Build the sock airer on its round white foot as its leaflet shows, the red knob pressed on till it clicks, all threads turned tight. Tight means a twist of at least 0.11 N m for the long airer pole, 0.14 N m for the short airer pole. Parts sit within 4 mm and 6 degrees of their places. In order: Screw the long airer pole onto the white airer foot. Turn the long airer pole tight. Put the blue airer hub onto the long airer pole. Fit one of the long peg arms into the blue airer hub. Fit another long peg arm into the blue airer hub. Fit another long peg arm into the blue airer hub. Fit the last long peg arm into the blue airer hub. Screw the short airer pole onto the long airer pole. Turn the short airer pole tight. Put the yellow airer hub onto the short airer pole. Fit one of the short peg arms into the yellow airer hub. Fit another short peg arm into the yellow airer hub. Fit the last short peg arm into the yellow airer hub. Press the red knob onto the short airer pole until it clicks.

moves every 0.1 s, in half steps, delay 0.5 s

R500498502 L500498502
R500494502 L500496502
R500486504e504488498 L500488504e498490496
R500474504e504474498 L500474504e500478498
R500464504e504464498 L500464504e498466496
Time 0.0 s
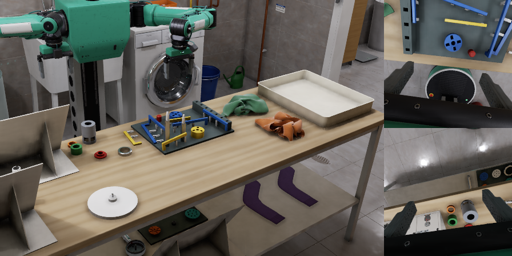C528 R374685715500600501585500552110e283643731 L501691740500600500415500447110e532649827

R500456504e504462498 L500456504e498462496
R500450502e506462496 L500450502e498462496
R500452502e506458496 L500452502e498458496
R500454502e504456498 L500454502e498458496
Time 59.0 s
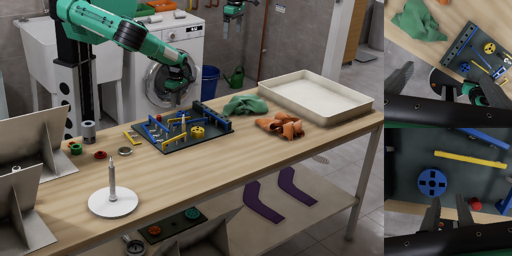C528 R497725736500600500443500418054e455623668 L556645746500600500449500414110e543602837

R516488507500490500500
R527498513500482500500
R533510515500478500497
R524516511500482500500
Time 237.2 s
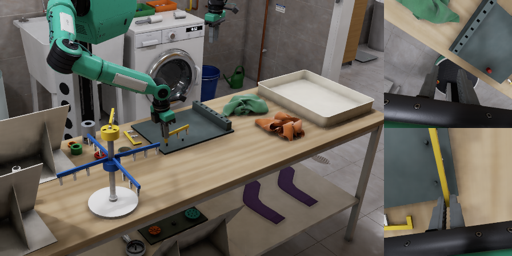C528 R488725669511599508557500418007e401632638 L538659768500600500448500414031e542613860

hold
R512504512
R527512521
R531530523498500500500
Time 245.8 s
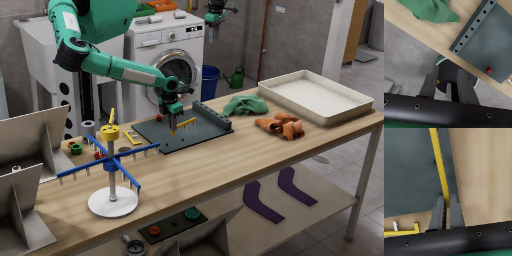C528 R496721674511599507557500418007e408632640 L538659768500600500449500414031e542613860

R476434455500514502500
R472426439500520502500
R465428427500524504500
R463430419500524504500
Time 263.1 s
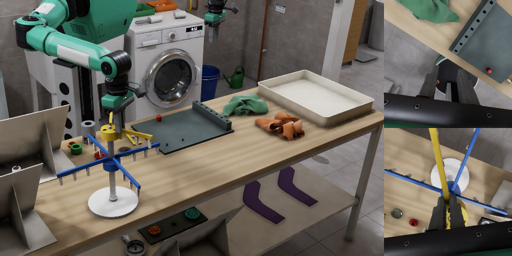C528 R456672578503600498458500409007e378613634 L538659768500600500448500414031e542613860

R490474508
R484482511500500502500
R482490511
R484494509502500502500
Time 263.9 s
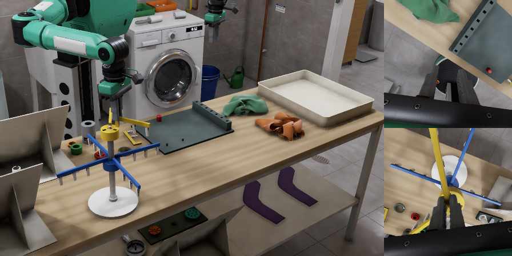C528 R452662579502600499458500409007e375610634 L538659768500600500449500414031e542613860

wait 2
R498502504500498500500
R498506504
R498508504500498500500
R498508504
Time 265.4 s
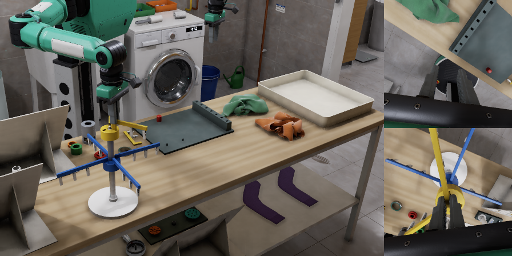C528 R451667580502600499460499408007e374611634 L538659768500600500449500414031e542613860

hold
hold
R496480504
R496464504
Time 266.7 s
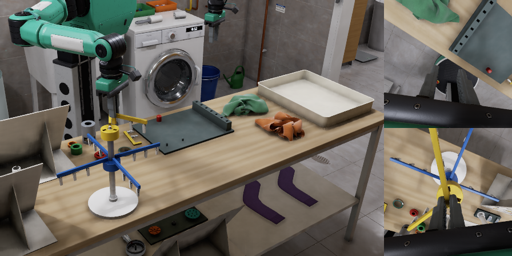C528 R451661580501600499460500408007e374610634 L538659768500600500448500414031e542613860

R500506502500498500500
R498506504
R498508504
R498508504
R500508504
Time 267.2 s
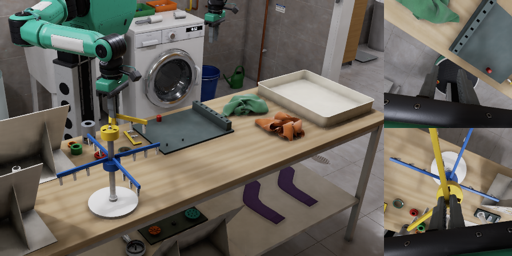C528 R451661580501600499460500408007e374610634 L538659768500600500448500414031e542613860

R500506502
R500506502
R498508504
R498508504
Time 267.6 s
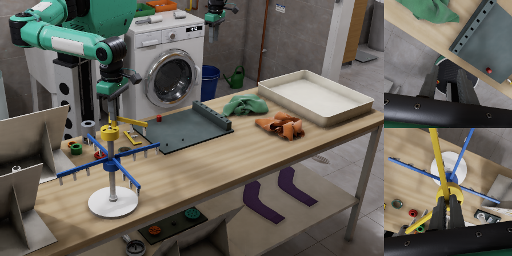C528 R451664580501600499461500408007e374611634 L538659768500600500449500414031e542613860

R498506504
R498506504
R498508504500502500500
R498508502500504500500
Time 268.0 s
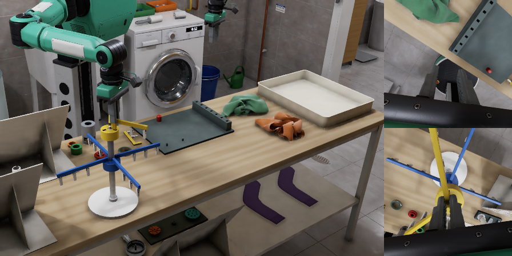C528 R451666580501600499461500408007e374612634 L538659768500600500448500414031e542613860

R498508502
R498506504500504500500
R498506504
R498506504500502500500
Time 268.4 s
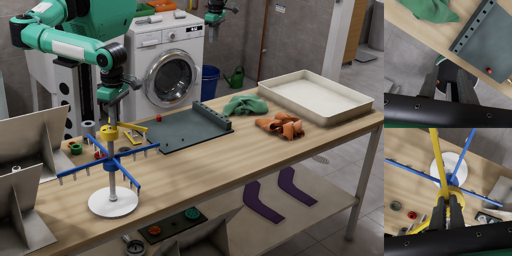C528 R452668580501600499461500408007e374612634 L538659768500600500449500414031e542613860

R498508504
R498508504
R498506504
R498496504
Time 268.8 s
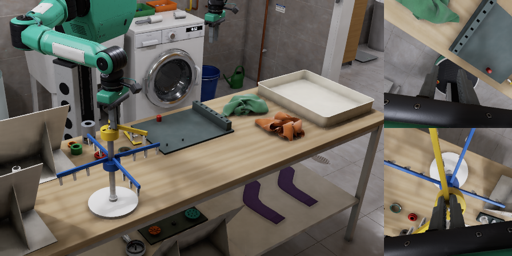C528 R452670580501600499458500409007e374613634 L538659768500600500448500414031e542613860

hold
hold
hold
hold
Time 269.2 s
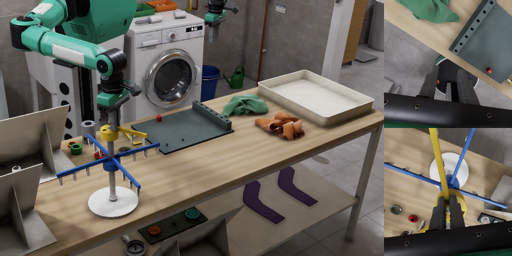C528 R452672580502600499458500409007e374613634 L538659768500600500449500414031e542613860

hold
R496498502500500502512 L490486496500508500500
R496496502 L475478485498520500500
R496486504 L455490468498534498500
R498470504 L436510453498546496500
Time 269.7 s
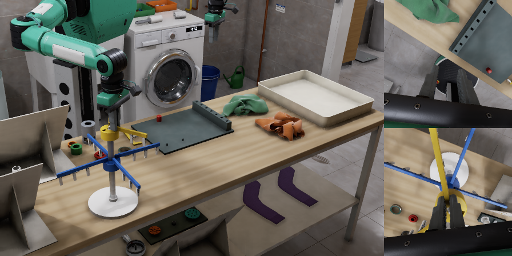C528 R452672580501600499458500409007e374613634 L538659768500600500448500414031e542613860

R502450510504502496500 L426528443496560496500
R509434522510502494500 L422540441496570496500e507516430
R518424551518502491500 L424544445496574496500
R529422579523502487500 L430542449496574496500
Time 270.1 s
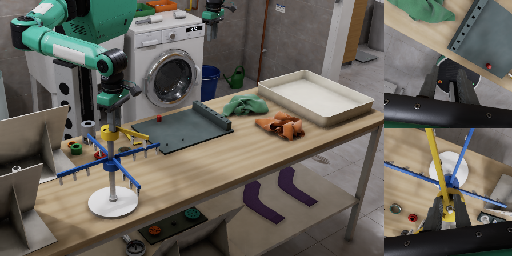C528 R451670580500600499458500409019e374613634 L531657762501600499433499426031e543612856

R538430595527504485500 L434542453498574494500
R542440604531504483509 L438542454498574492500
R542450608535502483500 L442542454498574492500
R544456610537502482500e500500500 L442542456498574492500e489516436
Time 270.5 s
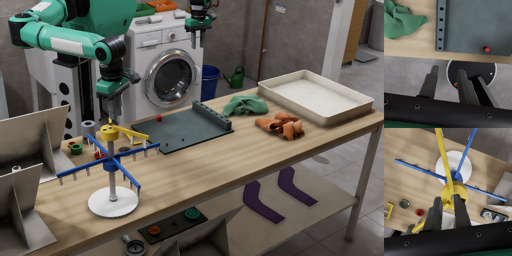C528 R454656587507599509457511411019e374610634 L514666749502600495404501471031e544616841

R547458612537504480500 L442540458498574492500e488510438
R547460612537504480500 L444540458498574490500
R545464614535504483500 L446540458498574490500
R545468612533502485500 L446542458500574488500
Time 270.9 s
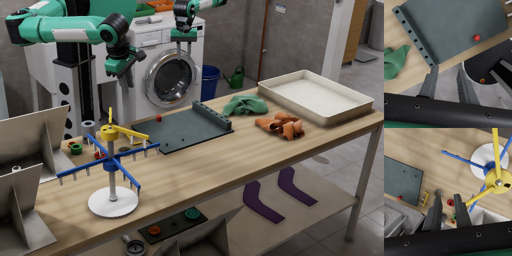C528 R463645606518594529457534416028e372609635 L502675739504600493402505521031e542621826

R538474597528502489500 L446542460500574488500
R531482581520502491500 L446542460500574488500
R524488561514500493500 L446544458499574486500e471506437
R516494541508500496500 L444546456499574486500e467506435
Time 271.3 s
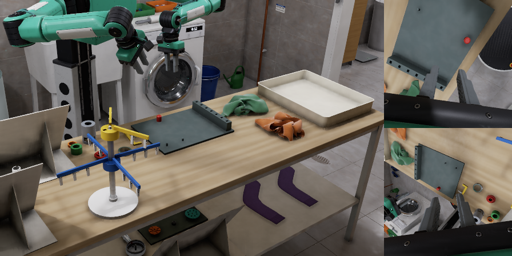C528 R473636630531580552461560430028e370611635 L490684729505599489431512571031e539624812

R507498522 L444548456499574486500e461510434
L444550456501572484500e457512434
L444552454501572484500e451514432
L440558452501572484500e445512430
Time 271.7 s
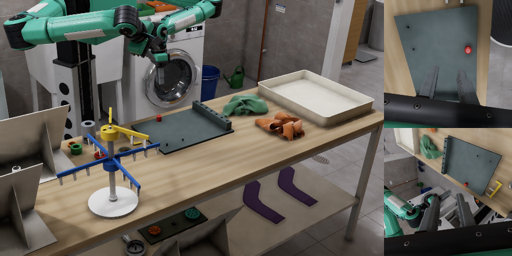C528 R480633648537568563465573441028e371613634 L478695719508599485482516597031e533626797

L440564450501572484500
L442568448501568484500
L452564456501556486500
L465556465502542488500e453542468
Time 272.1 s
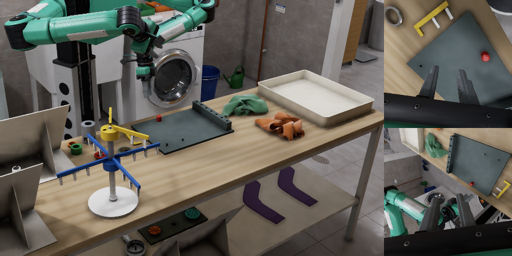C528 R481633650538567564466574442028e371613634 L464708707510598481546512588031e523628782

L481544477500528492500e470556489
R500496506 L492532488500516496500e484554505
L500516496500508498500e492532506
L500504502
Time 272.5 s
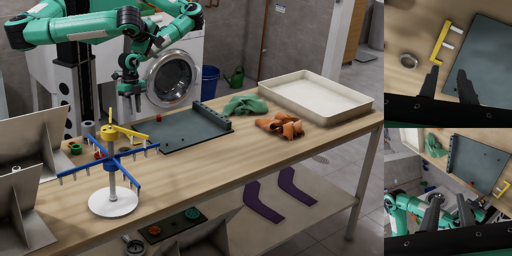C528 R481633650538567564466574442028e371613634 L452723696512597478582503557031e509633768

R498498502
hold
hold
hold
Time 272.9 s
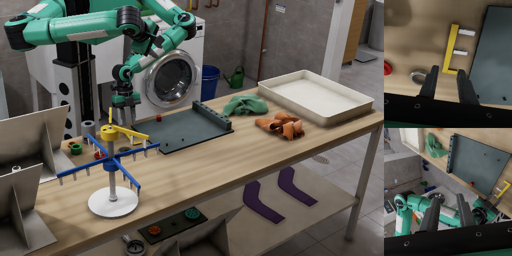C528 R482632650538567564466574442028e371613634 L450729693512597477588500547031e505643767

L502514500498500502500
L504530496498500504500
L504544492498500504500e491552514
L506550490e485564517
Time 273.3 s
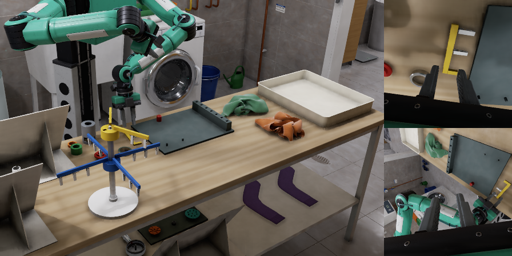C528 R481632650538567564466574442028e371613634 L450730693512597477588500547031e504643767

L504546492
L502534494
L500520498
L502508500
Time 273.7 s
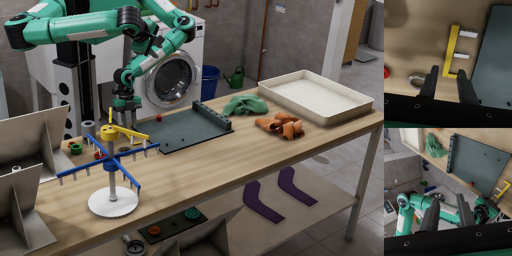C528 R482632650538567564466574442028e371613634 L451736692510597476588502547031e504649769

L502502502
L500500502
L498498502498500500469
hold
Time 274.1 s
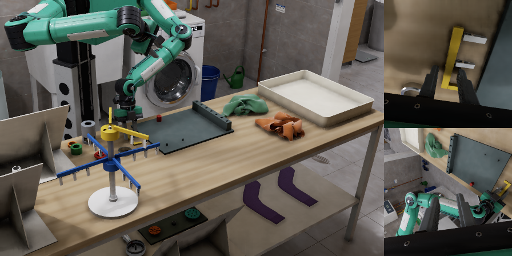C528 R482632650538567564466574442028e371613634 L452744690510597476588503547031e500656770

hold
hold
hold
L500492502
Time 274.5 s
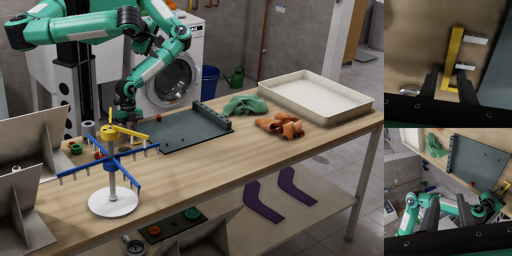C528 R482632650538567564466574442028e371613634 L452745690510596476588503547012e500656770

L500484502
L500472504
L498458504
L498450504
L498448502
L500456502
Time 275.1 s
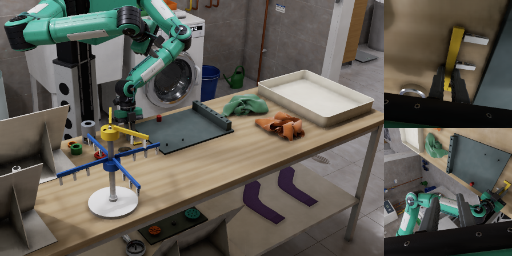C528 R482632650538567564466574442028e371613634 L452743690510596475588503547012e501655770

L500470502
L500484502
hold
hold
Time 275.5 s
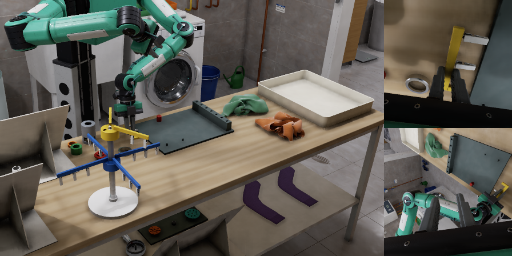C528 R482632650538567564466574442028e371613634 L452733690510596475588503547012e504650770

L502478504498498502500
L506456506496496502500
L514436511492492504500
L523420515490490506500
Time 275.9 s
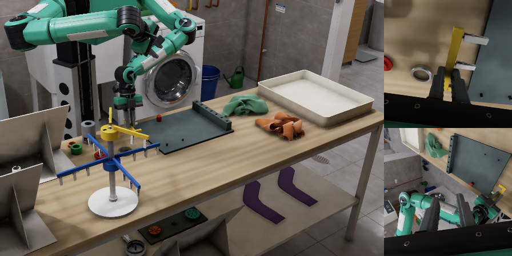C528 R482632650538567564466574442028e371613634 L452729690510596475588503547012e505648770

L535408521486486509500
R500494504 L541400524484484513500e560456552
R500480508 L543400526483482515500
R503462514e512486500 L545400528481480515500
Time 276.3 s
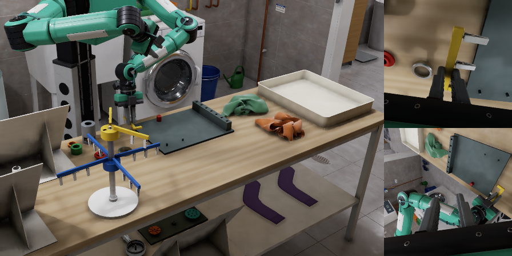C528 R482632650538567564466574442028e371613634 L454721691509596472587506550012e509644772

R509454536e518484499 L547400528481480517500
R518456561e524486499 L549400528479480519500
R527472585e528490499 L551404530481480519500
R534492599e532492501 L553402528481482521500
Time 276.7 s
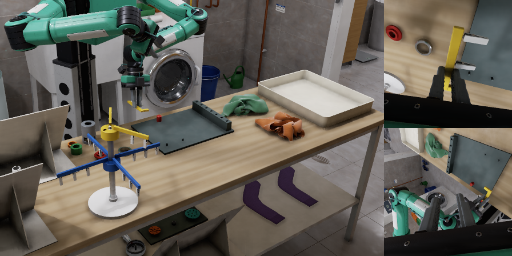C528 R482631650538567564466574442028e372613634 L462700695504592462579520558012e522635783

R536514601e538496500 L551404526481484521500
R538524597 L553404526483484521500
R531528581 L555402524485484519500
R525532563 L555408524487486519500
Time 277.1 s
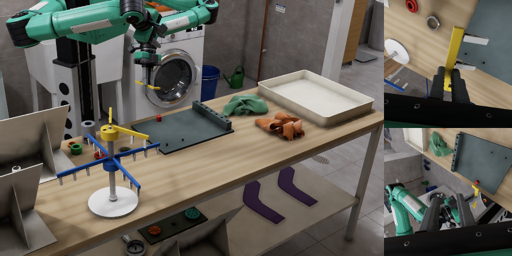C528 R485623659538567564466574442028e376609634 L472680700500587450567538564012e534630800

R518528543 L553420514489490514500
R513520529 L546440504490494510500
R507510514 L530472491494496506500
L513496483496496504500
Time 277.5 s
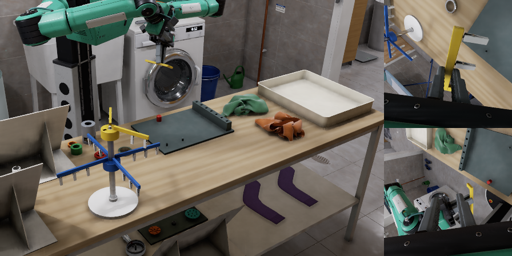C528 R494627681537567564466574442028e383609634 L484659706494578438551556566012e540626817

L502504488498498502500
L498502498
hold
hold
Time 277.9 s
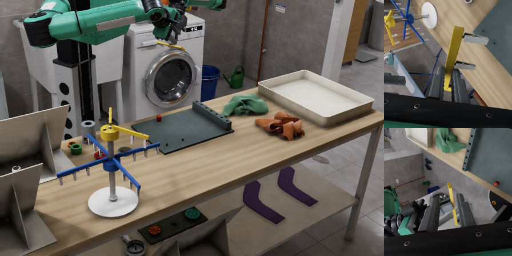C528 R498632689538567564466574442028e387611634 L496643707491572432539566564012e542624824

hold
hold
hold
hold
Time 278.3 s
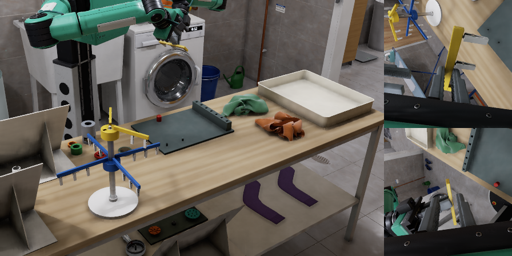C528 R498632689538567564466574442028e387611634 L496644705490572431538567564012e542625824

hold
R503512514504500498500
R511528526506502498500
R517538535504502498500
R522540541502502498492 L500498502
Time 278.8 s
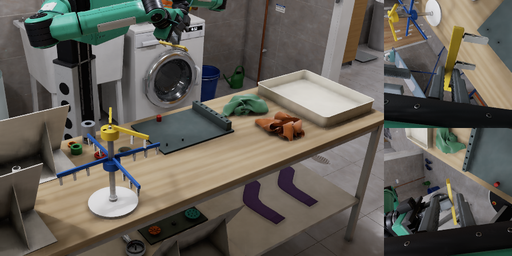C528 R498632689538567564466574442028e387611634 L496644705490572431538567564012e542625824

R520536539
R515526533500500500500
R511516524
R507508514
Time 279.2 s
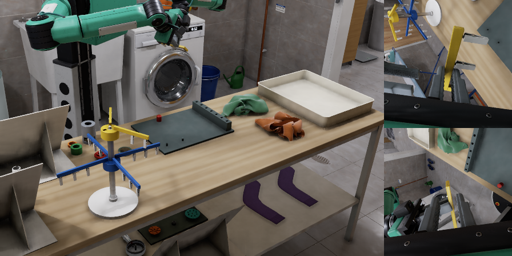C528 R501639694539564566466576445028e389613634 L496644705491572431538567564012e542625824

R502502508
R498500506
hold
hold
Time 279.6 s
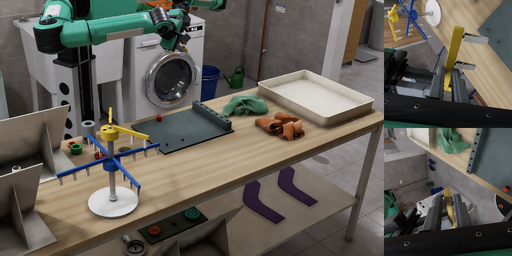C528 R504645699539564566466577445020e394616635 L497644705490572431538567564012e542625823

R498496500
R498496500500500500480
hold
hold
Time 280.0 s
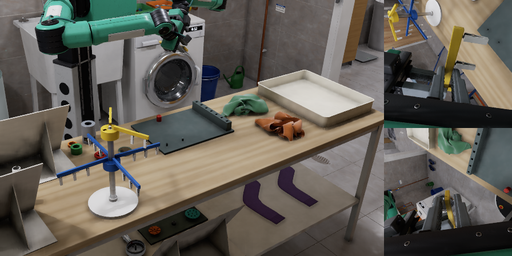C528 R504645700540564566466577445020e394616635 L496644705490572431538567564012e542625823

hold
hold
hold
L498498504500500500519
hold
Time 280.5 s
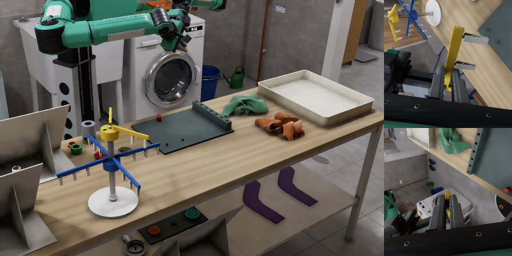C528 R504645700540564566466577445007e394616635 L496644705490572431538567564012e542625823

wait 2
L500492508
L501484516
L503472530
L506458546502500500500
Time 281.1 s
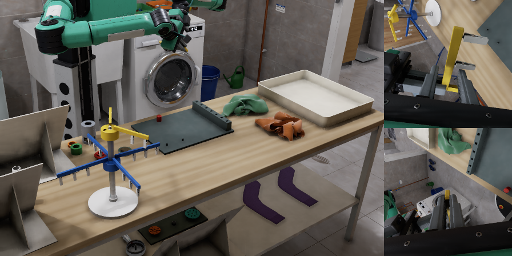C528 R504645700540564566466577445007e394616635 L496644705490572431538567564031e542625823

R494498494498498500500 L519454567512500500500
R487502475494498498500 L538464591524498499500
R478504451490494496500 L556480602534496497500
R465504429486490497500e464494493 L566502603542496496500e502460562
